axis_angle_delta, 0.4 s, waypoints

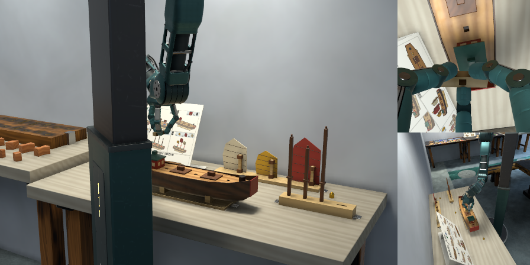R 138 367 957, 0 0 -100, -99 11 0, 19, tips 0 -17 151, 14 8 151, -18 10 153. Base. Camera -472 -1278 1377, 40 88 -24, 91 -41 0

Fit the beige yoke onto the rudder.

position: -5.2 5.6 -4.2; rotation: 0.03 0.01 1.00 10.7; gripper: 0.5; thumb: 0.0 0.1 0.0; index: -0.2 -0.1 -0.1; middle: 0.6 -0.3 -0.2
base: 0.0 0.0 0.0
